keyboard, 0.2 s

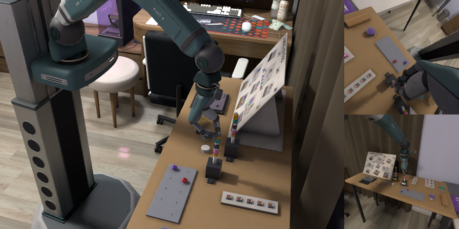R 132 658 825, 59 80 -9, -79 60 12, 0, tips 16 40 123, 23 48 123, 7 58 125. Camera 828, 1 58 81, 100 -1 0

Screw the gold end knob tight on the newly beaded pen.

> w2 e11 thumb -1 -8 2 index 1 4 1 middle 0 3 1
